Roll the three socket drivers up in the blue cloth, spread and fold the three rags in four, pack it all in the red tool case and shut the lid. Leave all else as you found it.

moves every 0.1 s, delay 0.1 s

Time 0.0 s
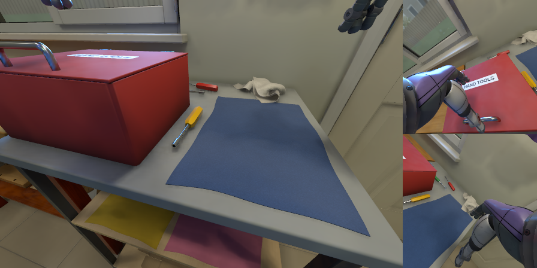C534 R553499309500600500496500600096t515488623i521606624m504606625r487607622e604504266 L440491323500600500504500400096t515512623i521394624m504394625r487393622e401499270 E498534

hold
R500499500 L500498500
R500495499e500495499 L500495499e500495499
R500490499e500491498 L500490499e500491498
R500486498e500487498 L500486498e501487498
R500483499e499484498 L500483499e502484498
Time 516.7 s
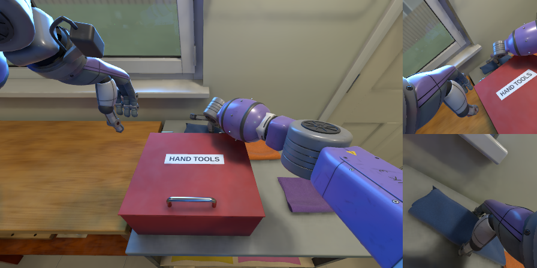C542 R511622386499600498520502598076t515506626i520595627m504599625r487596622e550556303 L457550319500600496492496400040t515480624i521425625m504425625r487425622e389534278 E500542

hold
Rt500509499i500494500m500496500r500498500
Rt500508498i500492499m500494500r500495500
Rt500509498
Rt500510497i500491499m500493499r500494500
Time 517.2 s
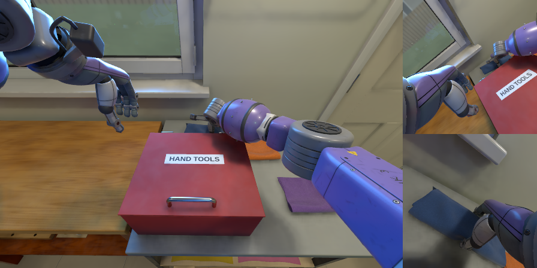C542 R511622386499600499520501598058t516517626i521587627m504592626r487594622e550556303 L457550319500600496492496400040t515480624i521425625m504425625r487425622e389534278 E500542

Rt500514496i500487498m500488499r500490500
Rt500517496i500486498m500487499r500487500
Rt500519496i500486498m500487499r500488500
Rt500516496i500487498m500488499r500497500
Rt501512497i500488498m500490499r500497500
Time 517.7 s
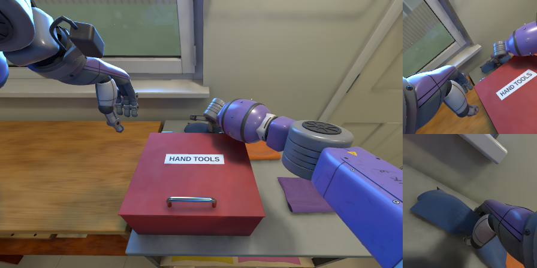C542 R511622386499600498520502598029t516532622i521573624m504578624r487581622e550556303 L457550319500600496492496400040t515480624i521425625m504425625r487425622e389534278 E500542

Rt500509497i500490498m500491499r501497500
Rt500508498i500492499m500493500
Rt500508498i500492499m500494500r500497500
Ri500493499r500497500
Rt500507498i500492498m500495499r500497500
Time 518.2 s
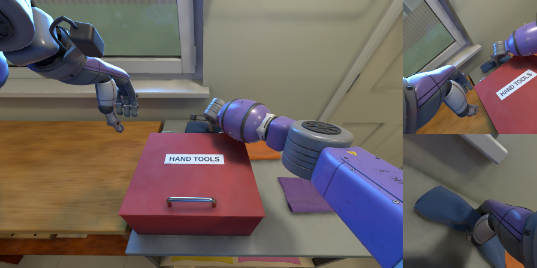C542 R511622386499600498520502598008t517541620i521564624m504566624r488578622e550556303 L457550319500600496492496400040t515480624i521425625m504425625r487425622e389534278 E500542

Rt500508498i500492498m500495499r500497499
Ri500492498r500497499
Rt500509497i500492498m500495499r500497500
Ri500491498
Rt501510496r500498500
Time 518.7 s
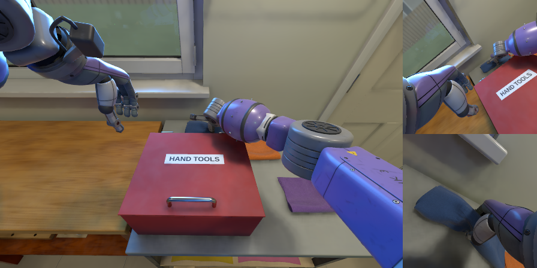C542 R511622386499600498520502598007t517541621i521563624m504564624r488573621e550556303 L457550319500600496492496400040t515480624i521425625m504425625r487425622e389534278 E500542

Rm500495498r500497500
Rt501511496i499490497m501494498
hold
Rr500497500
hold
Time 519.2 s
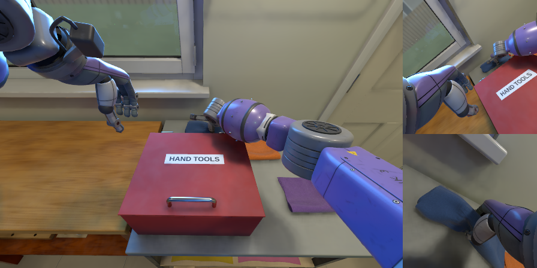C542 R511622386499600498520502598007t517541621i521562624m504563624r488571621e550556303 L457550319500600496492496400040t515480624i521425625m504425625r487425622e389534278 E500542

Rr500497500
hold
Rr500497499
Rr500497499
R500500500500501499500
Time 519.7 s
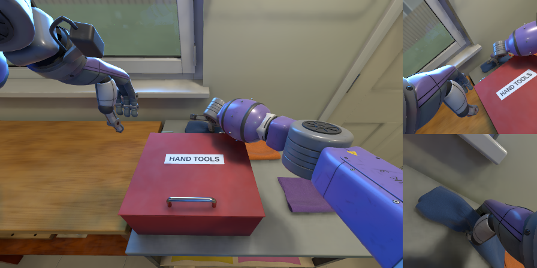C542 R511622386499600498520502598007t517541621i521562624m505563624r488568621e550556303 L457550319500600496492496400040t515480624i521425625m504425625r487425622e389534278 E500542

R500498500t500512496
R500495500499500498500
R500492500499500498500t500513495i500490497m500495499
R499490500500500497500i500489497m500494499
R499488500500500497500
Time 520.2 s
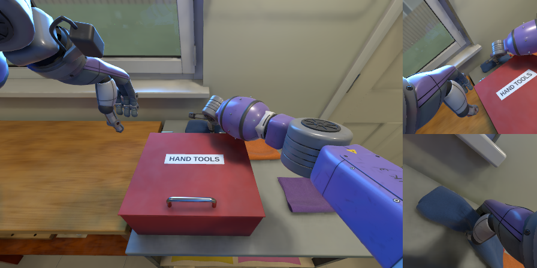C542 R511620385502600497521502598006t517541622i521562625m505562624r488566621e549555303 L457550319500600496492496400040t515480624i521425625m504425625r487425622e389534278 E500542

R500486500499500497500t501513494i499489496r500499500
R500486500499500498500t501511495i499491497m500496498
R500486500500500498500r500499500
R500484500500500497500i500491497r500499500
R500483500499500497500m500496499e499488503
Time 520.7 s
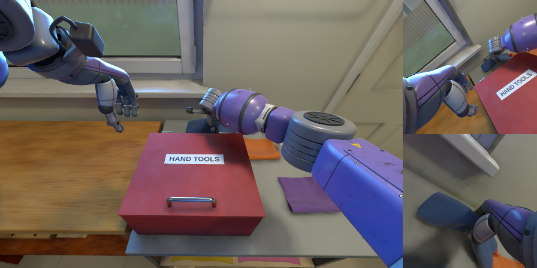C542 R511613385507600497521502598000t516544621i520559624m504559624r488565621e549552304 L457550319500600496492496400040t515480624i521425625m504425625r487425622e389534278 E500542

R499486499499500498500r500499500e499489503
R499489499500500498500
Rt501512495r500499500
Ri500490497m500496498
Rr500499500
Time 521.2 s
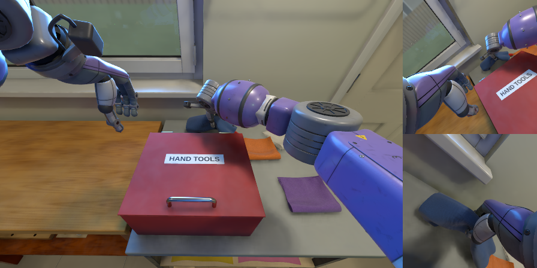C542 R511608385510599496521501598000t516544621i521559624m504559624r488564621e549547305 L457550319500600496492496400040t515480624i521425625m504425625r487425622e389534278 E500542

hold
Rt501513495m500496499r500499500
hold
Rr500499500
Ri499489496m500495498
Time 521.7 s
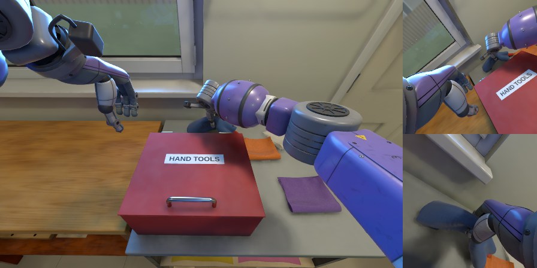C542 R511608385510599496521502598000t517544621i521559625m504558624r488563621e549547305 L457550319500600496492496400040t515480624i521425625m504425625r487425622e389534278 E500542

Rt501513494r500499500
hold
Rr500499500
hold
R501501500500500501500r500499500
R501504500
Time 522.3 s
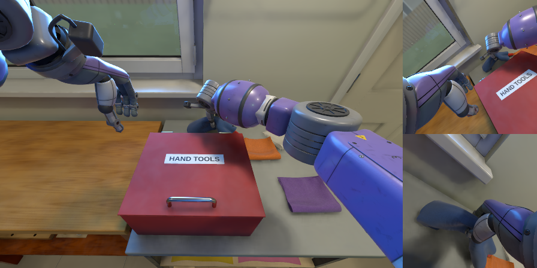C542 R511608385510599496521502598000t516544621i521559625m504558624r488562621e549547305 L457550319500600496492496400040t515480624i521425625m504425625r487425622e389534278 E500542

R501508501500500502500r500499500
R501510501500500503500
R502511501500500503500r500499500
R502511500500500503500
R501511500500500503500r500499500
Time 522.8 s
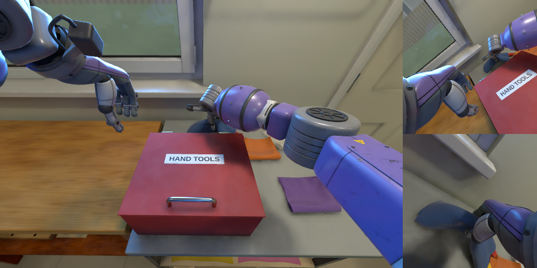C542 R511612385506600496520503598000t516544621i521559625m504558624r488561621e550550304 L457550319500600496492496400040t515480624i521425625m504425625r487425622e389534278 E500542

R500511500r500499500
R500512500500500502500
R500510500501500502500r500499500
R501509500501500502500r500499500
R500509500500500502500
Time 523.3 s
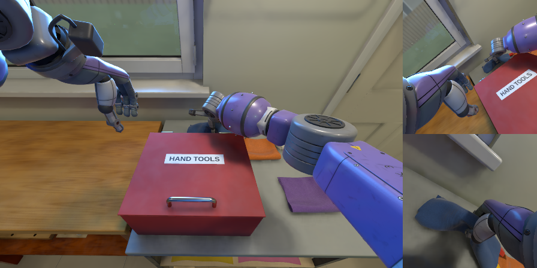C542 R512618385502600497520503598000t516544621i521559625m504558624r488559621e550553303 L457550319500600496492496400040t515480624i521425625m504425625r487425622e389534278 E500542

R500509500500500502500r500499500
R500507500r500499500
R500507499500500501500
Rr500499500
Rr500499500
